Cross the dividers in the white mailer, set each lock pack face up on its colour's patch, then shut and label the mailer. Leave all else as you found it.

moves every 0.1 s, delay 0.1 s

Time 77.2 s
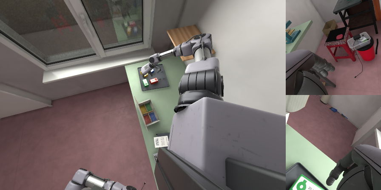C569 R507700373504600501405504468046t524489624i522560625m505540564r489540566l473537559e578596352 L419712155491600499422494562096t515512623i526395624m505394625r484394622l460398603e482645172 E426569

R484529486
R484529488
R489526493
R495522496
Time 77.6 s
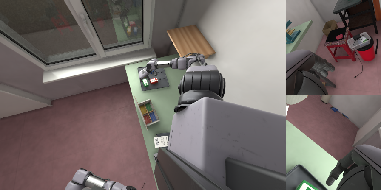C569 R501712368503600501405503468046t524489624i522560625m505540564r489540566l473537559e575617340 L419712155491600499422494562096t515512623i526395624m505394625r484394622l460398603e483646172 E426569

R499519498
R500516499
R500509500
hold
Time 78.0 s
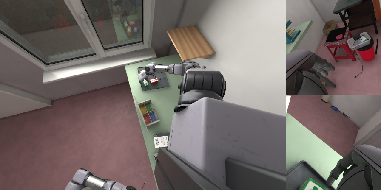C569 R500718368503600501405503468046t524489624i522560625m505540564r489540566l473537559e573622337 L419712155491600499422494562096t515512623i526395624m505394625r484394622l460398603e483645172 E426569

hold
R500500500
Rt500505501i499494499
Ri499489496
Ri499489496
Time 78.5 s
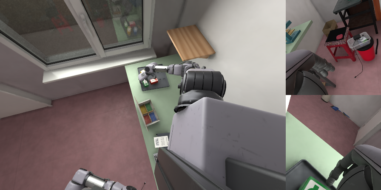C569 R500719368503600501405504468039t524493624i521554624m505540564r489540566l473537559e572623336 L419712155491600499422494562096t515512623i526395624m505394625r484394622l460398603e482645172 E426569

Ri499492496
Rt500502500i499490495
Rt500504500i499489494
Rt500506501
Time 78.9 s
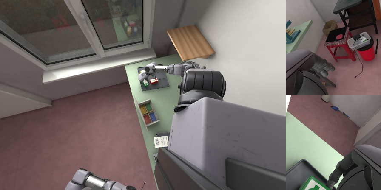C569 R500719368503600501405504468038t524491624i521548621m505540564r489540566l473537559e572623336 L419712155491600499422494562096t515512623i526395624m505394625r484394622l460398603e482645172 E426569

Rt500510502i499490494
Rt500514503i499490494
Rt500518503
hold
hold
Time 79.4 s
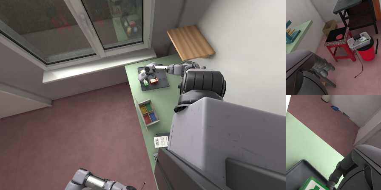C569 R500719368503600501405504468037t524492624i521548621m505540564r489540566l473537559e572623336 L419712155491600499422494562096t515512623i526395624m505394625r484394622l460398603e482645172 E426569

R500491501
R500482501
R501473501
R500467499
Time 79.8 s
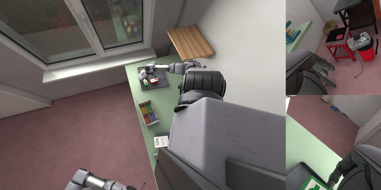C569 R500714368503600501405504468036t524493624i521548621m505540564r489540566l473537559e576617340 L419712155491600499422494562096t515512623i526395624m505394625r484394622l460398603e482645172 E426569

R501466492502499501500
R502469483504499502500
R504482467506499504500
R505493453507498506500
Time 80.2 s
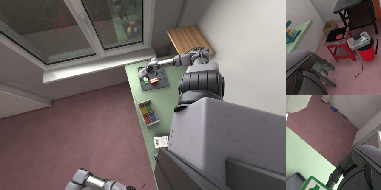C569 R501702365502600505405504468036t524493624i521548621m505540564r489540566l473537559e581603347 L419712155491600499422494562096t515512623i526395624m505394625r484394622l460398603e482645172 E426569

R506499445506498506500
R506499444504499505500
R505498448502499503500
R504498448500498501500
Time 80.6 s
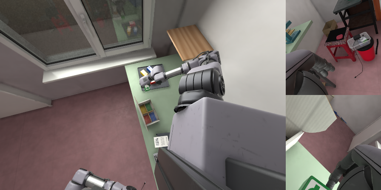C569 R503699341494599513406499466036t524493624i521548621m505540564r489540566l473537559e596609332 L419712155491600499422494562096t515512623i526395624m505394625r484394622l460398603e482645172 E426569

R504499449498498498500
R504499449497498496500
R503498449495498494500
R503498452494499493500
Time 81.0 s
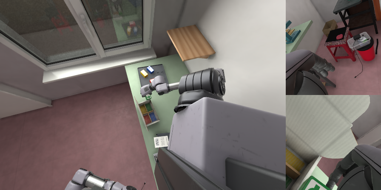C569 R505699322496599512407501463036t524493624i521548621m505540564r489540566l473537559e601617316 L419712155491600499422494562096t515512623i526395624m505394625r484394622l460398603e482645172 E426569

R502499459495499493500
R502500468496499494500
R501499483497499496500
hold
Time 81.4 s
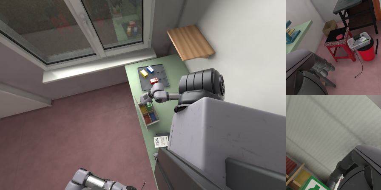C569 R506699304505600505408507462036t524493624i521548621m505540564r489540566l473537559e600628295 L419712155491600499422494562096t515512623i526395624m505394625r484394622l460398603e482645172 E426569

hold
R500500500
hold
R500501500500500499500
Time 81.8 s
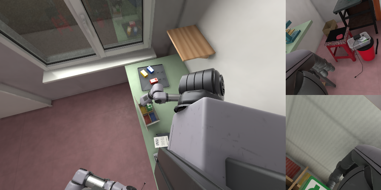C569 R506698303507600504408508461036t524493624i521548621m505540564r489540566l473537559e600628293 L419712155491600499422494562096t515512623i526395624m505394625r484394622l460398603e482645172 E426569

R500507500501500497500
R499515499503500495500
R498520498503500493500
R498520498503500492500
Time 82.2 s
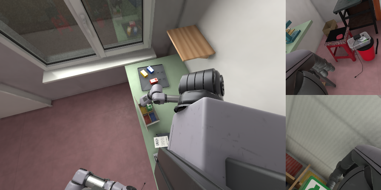C569 R506703303512599506409513462036t524493624i521548621m505540564r489540566l473537559e595633287 L419712155491600499422494562096t515512623i526395624m505394625r484394622l460398603e482645172 E426569

R498519500503500494500
R499518500502500496500
R500516500
R500514500500500500500
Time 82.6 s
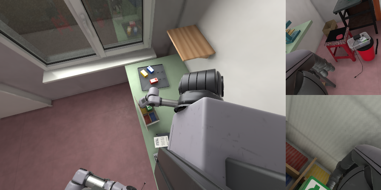C569 R506711302520598509410522462036t524493624i521548621m505540564r489540566l473537559e589638281 L419712155491600499422494562096t515512623i526395624m505394625r484394622l460398603e483645172 E426569

R501510500499500503500
R501508500498500505500
R502506500498500505500
R502504500498500505500
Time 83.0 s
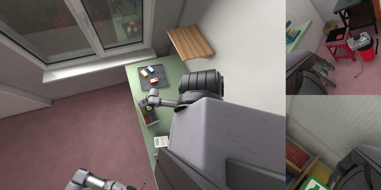C569 R506715302515599507409517462036t524493624i521548621m505540564r489540566l473537559e590637283 L419712155491600499422494562096t515512623i526395624m505394625r484394622l460398603e482645172 E426569

R502502500498500506500
R502501500498500505500
R502500500499500503500
hold
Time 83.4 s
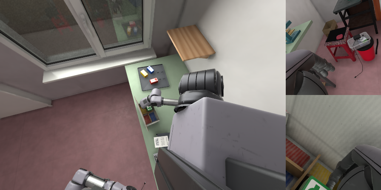C569 R506716302509600505408510461036t524493624i521548621m505540564r489540566l473537559e593635285 L419712155491600499422494562096t515512623i526395624m505394625r484394622l460398603e482645172 E426569

hold
R500500500
Rt500496499i500503502
hold
